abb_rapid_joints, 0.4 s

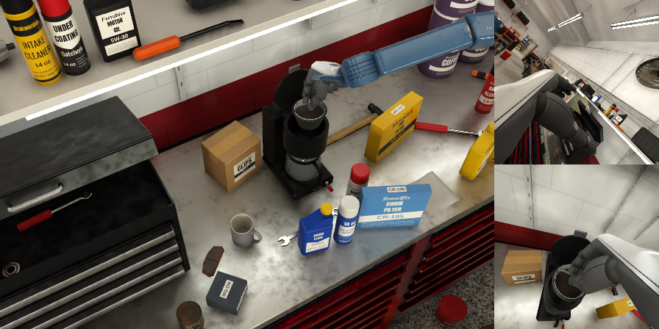R joints 10 117 -27 87 -105 71 -69, 514 -978 402, 25 -13 -96, -32 -94 4, 1, tips 21 55 177, 33 77 178, 9 76 178, -14 61 79, -31 60 72. L joints 48 19 -5 114 66 -55 70, 742 87 680, 8 -100 6, -95 -9 -28, 136, tips 21 15 175, 30 -148 177, 6 -149 178, -18 -150 173, -40 -147 146. Torso joints 763. Camera 1228 -21 1530, -28 -57 -77, -88 48 -3
T_ROB_R: MoveAbsJ [10.4,117.4,-26.8,86.9,-105.0,70.8,-68.8], vmax, fine, tool0;
T_ROB_R: g_MoveTo 0.8;
T_ROB_R: Set_thumb [21.3,54.6,176.8];
T_ROB_R: Set_index [33.4,77.4,178.1];
T_ROB_R: Set_middle [8.9,75.9,178.0];
T_ROB_R: Set_ring [-14.0,61.2,79.1];
T_ROB_R: Set_little [-31.3,59.5,71.9];
T_ROB_L: MoveAbsJ [47.5,18.8,-4.7,114.2,66.2,-55.0,69.6], vmax, fine, tool0;
T_ROB_L: g_MoveTo 136.3;
T_ROB_L: Set_thumb [21.3,15.4,175.3];
T_ROB_L: Set_index [29.9,-148.4,177.0];
T_ROB_L: Set_middle [5.6,-149.0,177.9];
T_ROB_L: Set_ring [-17.8,-150.0,172.6];
T_ROB_L: Set_little [-39.9,-147.0,145.9];
Set_torso [763.1];

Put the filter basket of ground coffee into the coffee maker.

T_ROB_R: MoveAbsJ [10.4,117.5,-27.6,86.3,-105.6,70.2,-68.9], vmax, fine, tool0;
T_ROB_R: g_MoveTo 0.3;
T_ROB_R: Set_thumb [21.7,67.6,172.8];
T_ROB_R: Set_index [32.0,71.3,176.0];
T_ROB_R: Set_middle [8.3,70.3,175.5];
T_ROB_R: Set_ring [-14.2,61.6,78.9];
T_ROB_R: Set_little [-30.7,59.5,71.9];
T_ROB_L: MoveAbsJ [47.5,18.9,-4.6,114.2,66.4,-55.0,69.5], vmax, fine, tool0;
